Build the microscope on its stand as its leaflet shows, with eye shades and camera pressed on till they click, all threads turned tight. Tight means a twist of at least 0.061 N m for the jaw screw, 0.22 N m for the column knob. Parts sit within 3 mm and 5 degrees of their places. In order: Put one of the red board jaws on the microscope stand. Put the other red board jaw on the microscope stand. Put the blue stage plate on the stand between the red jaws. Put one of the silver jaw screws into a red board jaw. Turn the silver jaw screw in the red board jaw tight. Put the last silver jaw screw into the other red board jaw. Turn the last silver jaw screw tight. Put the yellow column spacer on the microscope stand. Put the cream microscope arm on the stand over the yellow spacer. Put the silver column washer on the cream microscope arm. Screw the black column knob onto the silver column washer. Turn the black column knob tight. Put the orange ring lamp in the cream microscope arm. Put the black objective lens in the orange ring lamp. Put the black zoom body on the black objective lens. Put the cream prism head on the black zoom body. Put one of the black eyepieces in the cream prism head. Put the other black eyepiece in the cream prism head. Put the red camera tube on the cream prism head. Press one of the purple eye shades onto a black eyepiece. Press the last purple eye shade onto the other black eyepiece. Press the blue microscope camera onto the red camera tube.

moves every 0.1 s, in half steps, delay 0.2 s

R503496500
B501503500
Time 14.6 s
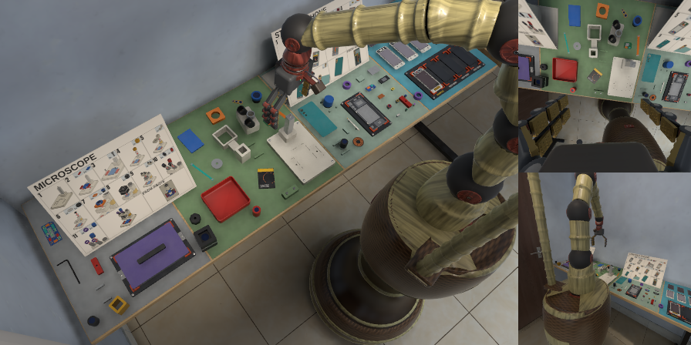C562 R527732422500600500568500574132e613617379

B503511500
B507522500
B510533500
B513544500
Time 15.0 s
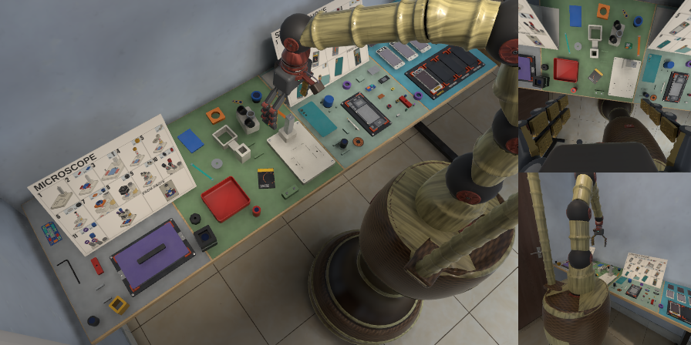C562 R524731420500600500568500574132e608617377

B516553500
B518559500
B519563500
B520566500
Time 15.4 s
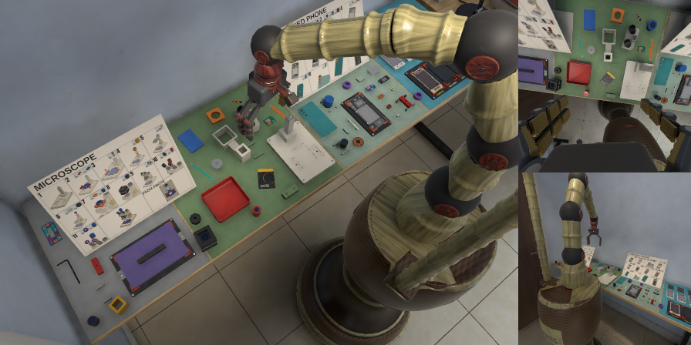C562 R507732411500600500568500574132e595617370

B521568500
B520566500
B519562500
B517557500
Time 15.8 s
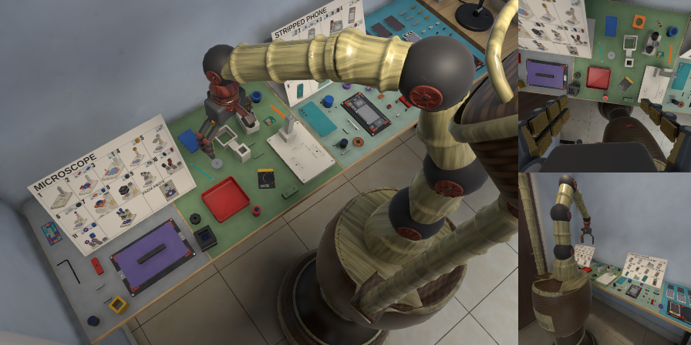C562 R479732394500600501568499574132e565617352

B515550500
R507496502 B512540500
B509530500
B506519500
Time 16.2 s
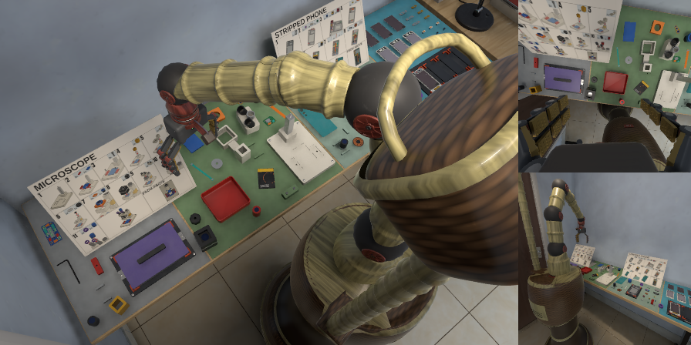C562 R461732383500600501568499574132e547617341

hold
hold
hold
hold
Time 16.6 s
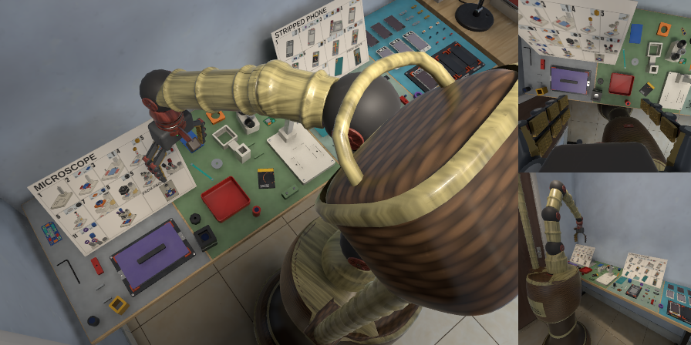C562 R457732381500600500568499574132e543617338

hold
hold
hold
hold
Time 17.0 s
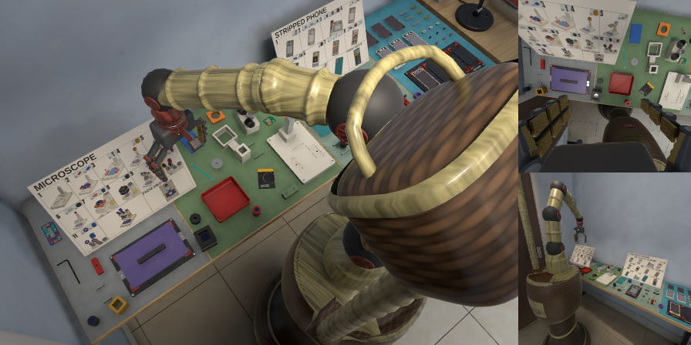C562 R456732381500600501568499574132e542617338

R503494500500500500460
R492480491500500500460
R476472481500502500460
R447488465500506500500
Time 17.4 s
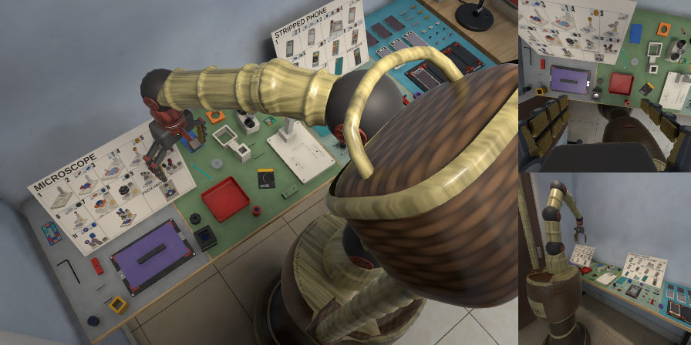C562 R456731381500600500568499574132e542617338

R425520450500508500500
R411542441499508501460
R411548441499508501460
R414548442499508501460
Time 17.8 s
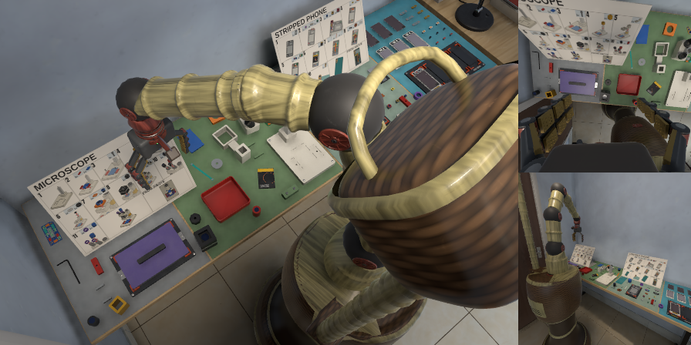C562 R441733371501600501571499570114e532621338

R414548442500508503460
R414550442500508503460
R414552442498508504460
R415556443498506504460
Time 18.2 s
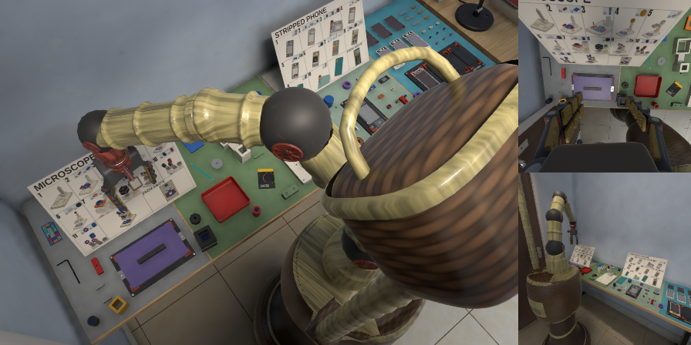C562 R423744359501600501575499566077e515629337

R416558444500506503464
R419564447499508501500
R422570450499508501500
R427578453498506504500
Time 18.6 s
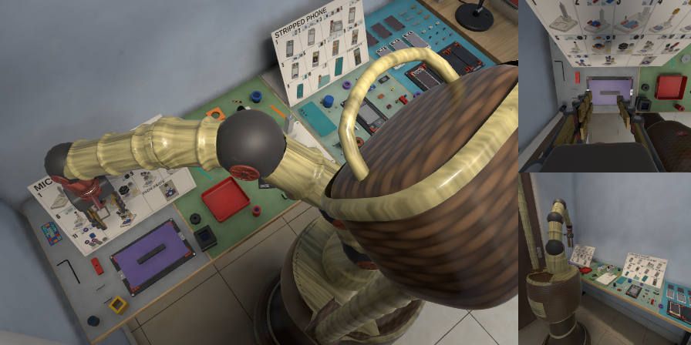C562 R405756348501600500579499562041e499640334

R435584455498506504500
R444592462
R450600468500504503500
R460606475500504503500
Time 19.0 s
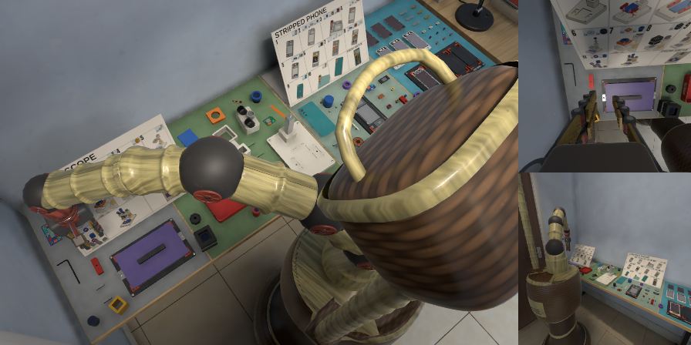C562 R391774338501600500581499559032e484656331

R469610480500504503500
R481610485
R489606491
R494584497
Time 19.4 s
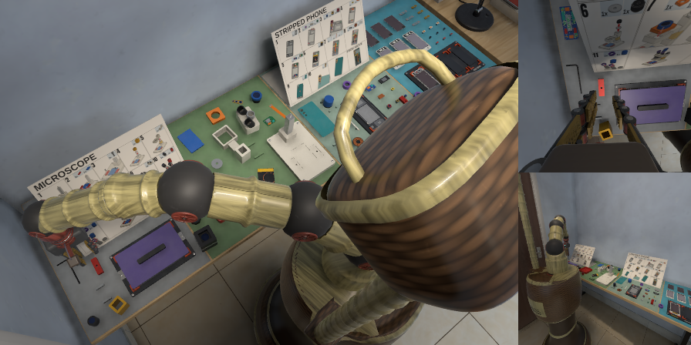C562 R383797333501600500582499557032e474672329

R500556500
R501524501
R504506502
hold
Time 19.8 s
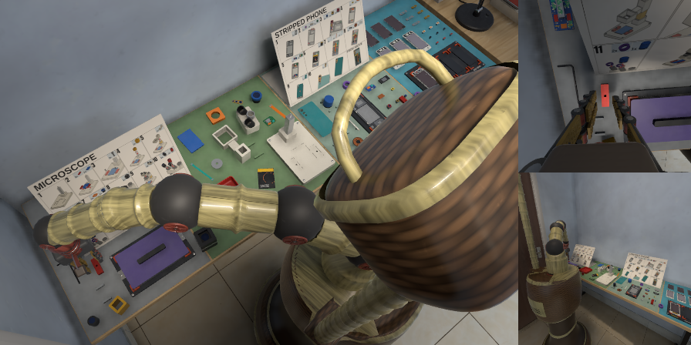C562 R382811333501600500582500557032e470681329

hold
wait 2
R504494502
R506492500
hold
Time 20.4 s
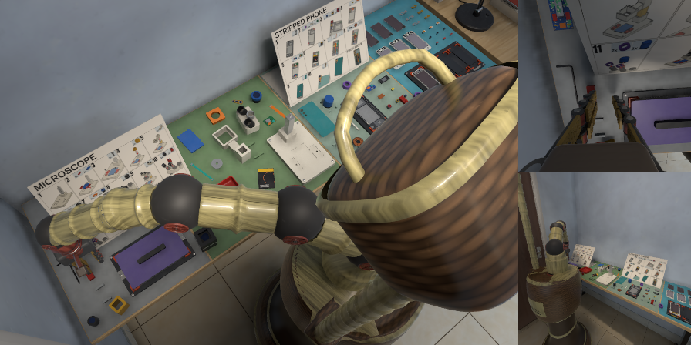C562 R382811333500600500582500557032e470681329

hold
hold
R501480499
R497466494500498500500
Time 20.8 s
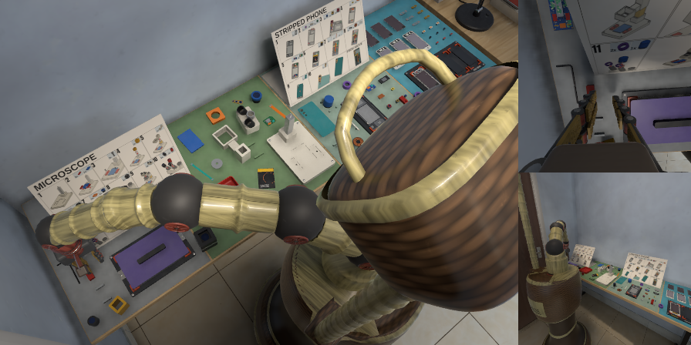C562 R383811333500600500582500557032e470681329

R481472483500494500500
R467496474500492500500
R471516478500494500500
R483522488
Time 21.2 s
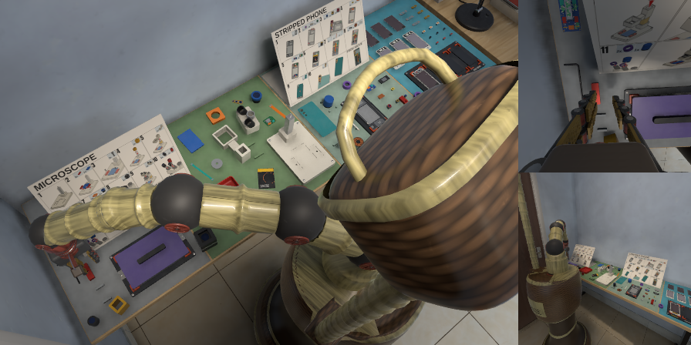C562 R379807330500600500580500559032e469682327

R500514497
hold
hold
hold
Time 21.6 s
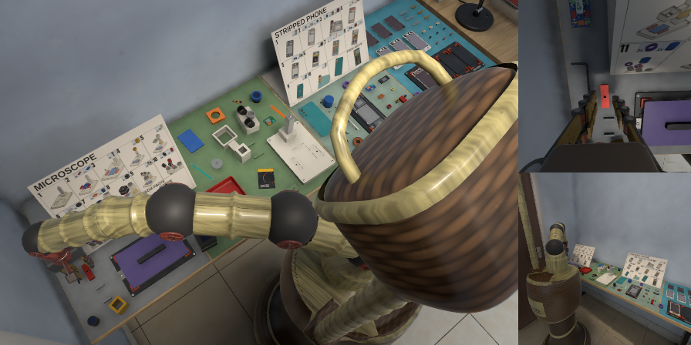C562 R376811328500600500580500560032e468686326

R500512500
R500528500501498501500
R503534500
R501524499
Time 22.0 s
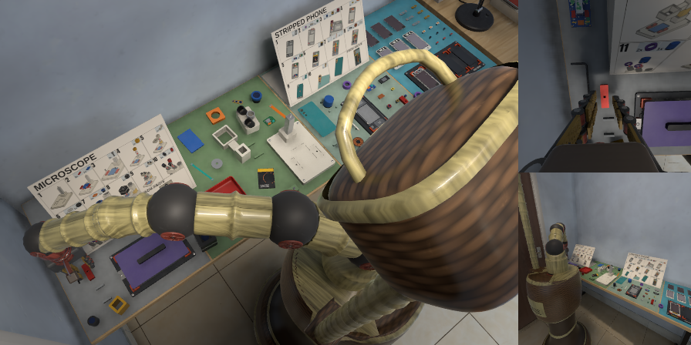C562 R376812328500600500580500560032e467687326

R503508500
hold
hold
R503496500
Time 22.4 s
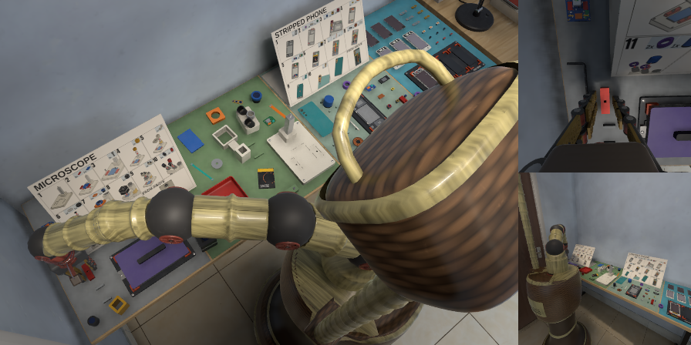C562 R376817328500600500579500561032e466690326

R503498500500500500468
hold
hold
hold
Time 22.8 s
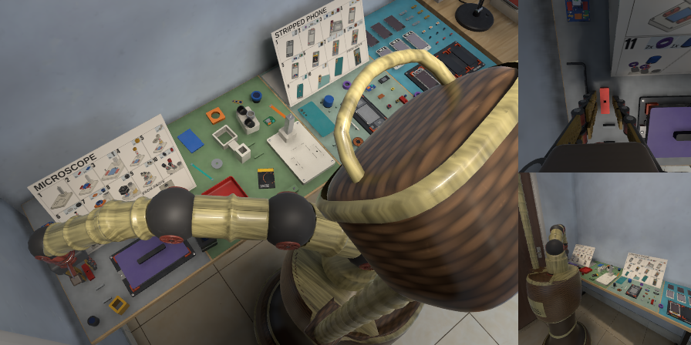C562 R376818328500600500579500561032e466691326

hold
hold
hold
hold
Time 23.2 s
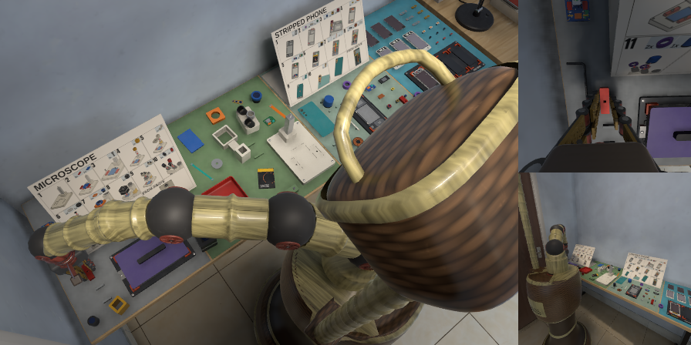C562 R376818328500600500579500561018e466691326

hold
hold
hold
hold
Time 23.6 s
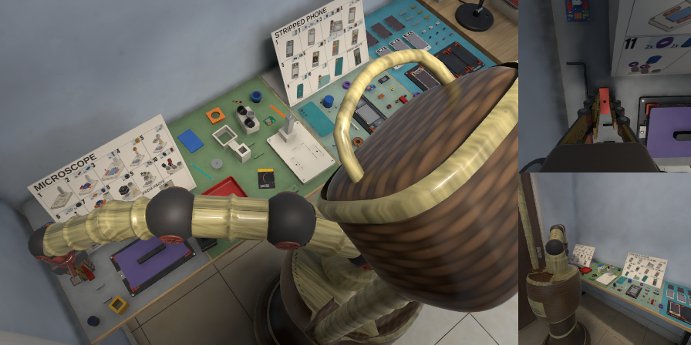C562 R376818328500600500579500561017e466691326

R506468500
R514442506
R542428524499500501500
R580438543
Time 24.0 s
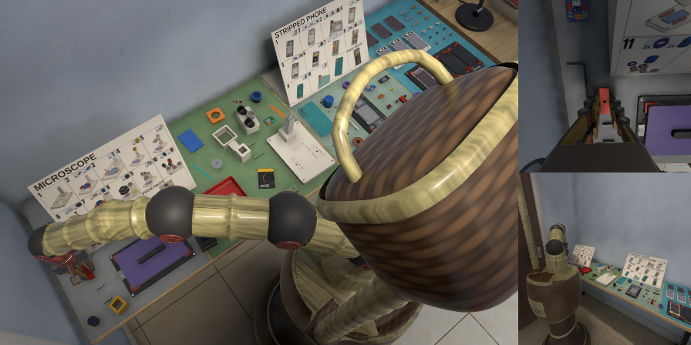C562 R377812329499600501579500561017e468686326

R601458556497500500500
R606476562497500500500
R610494563
R609496565499500499500
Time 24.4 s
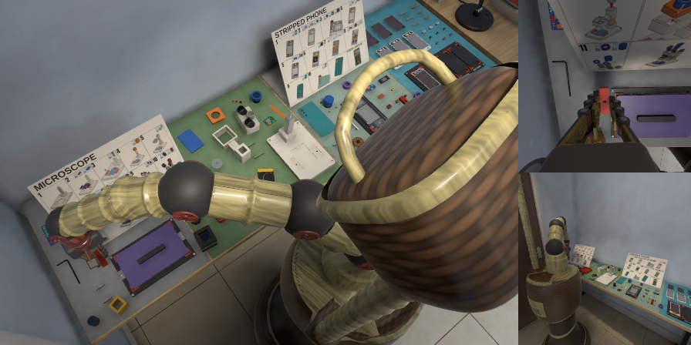C562 R395804339498600499579502561017e479667332

R610496563500500500500
R612496562499500501500
R612496562
R610498563499502499500
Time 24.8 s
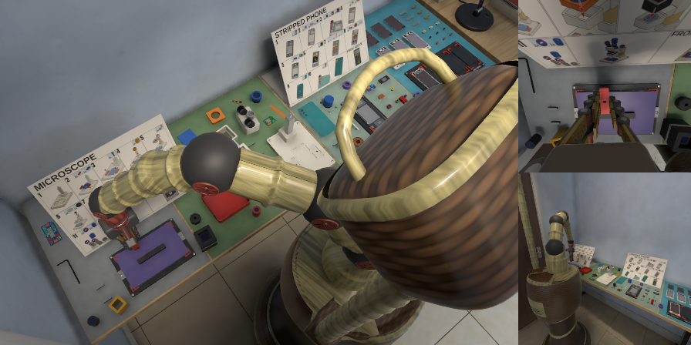C562 R417804352497600498579504561017e490656340

R609498565499500499500
R610498563497500500500
R609496562
R609496562
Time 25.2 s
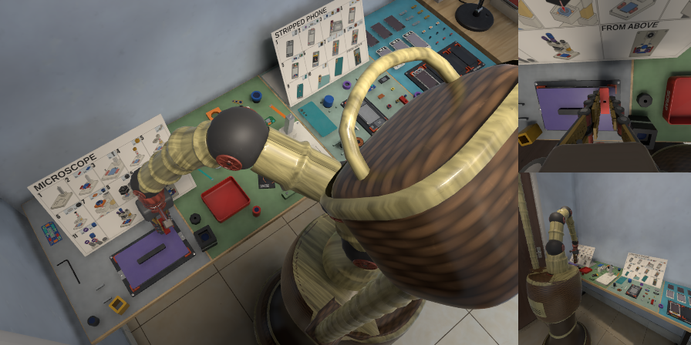C562 R439804365496600496579506561017e501649348

R610498563500500500500
R612498562
R610498563499500501500
R610496563
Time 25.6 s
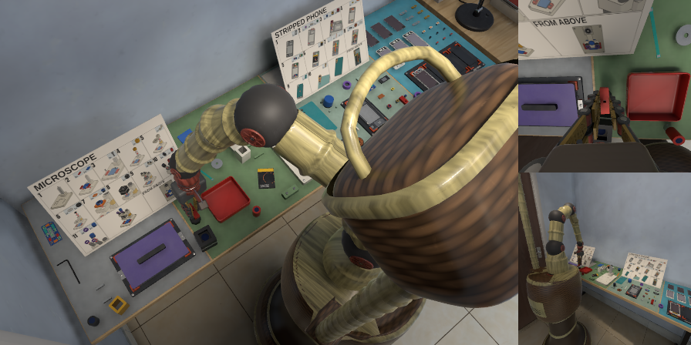C562 R462804378495600495579507560017e512644356

R610498563499500499500
R609498562499500499500
R608498563
R609496565500500500500
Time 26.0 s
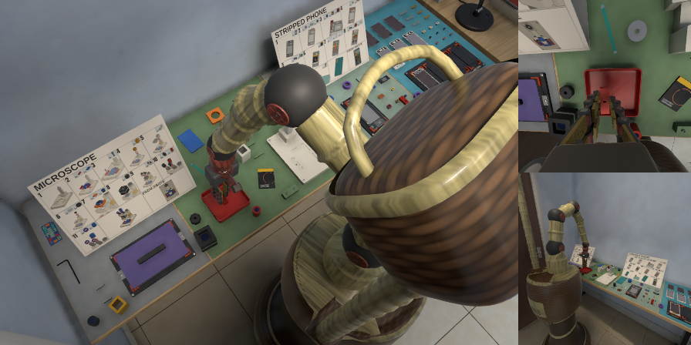C562 R484804391494600493579509560017e525641365

R609496565500500500500
R610498563
R610498563499502499500
R609498565
